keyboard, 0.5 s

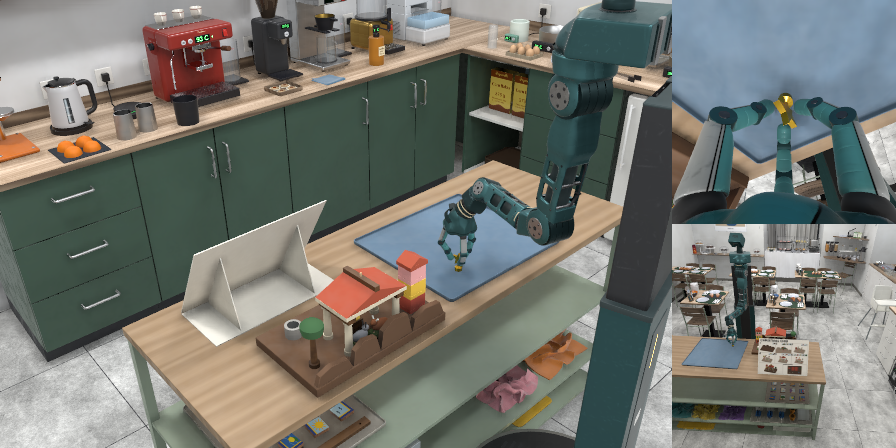R 320 1060 1666, 1 100 0, 91 -1 -42, 28, tips 0 -22 153, 20 11 153, -20 11 153. Base. Camera 1111, -2 49 87, 100 4 0

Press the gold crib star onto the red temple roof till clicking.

> f1 x15 thumb 0 6 0 index -7 -4 0 middle 9 -4 0
